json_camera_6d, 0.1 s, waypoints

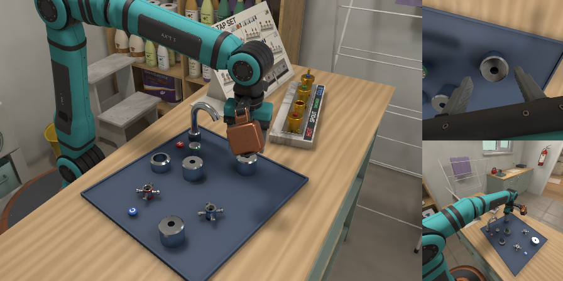R 90 12 962, 1 82 58, 96 15 -23, 68. Base. Camera 652, -1 -82 -58
{"arm": {"position": [0.090, 0.012, 0.962], "rotation": [0.268, -0.559, 0.785, 0.963, 0.146, -0.225], "gripper": 0.068}, "base": [0.000, 0.000, 0.000]}

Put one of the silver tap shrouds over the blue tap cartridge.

{"arm": {"position": [0.093, 0.034, 0.976], "rotation": [0.270, -0.557, 0.785, 0.963, 0.146, -0.227], "gripper": 0.068}, "base": [0.000, 0.000, 0.000]}
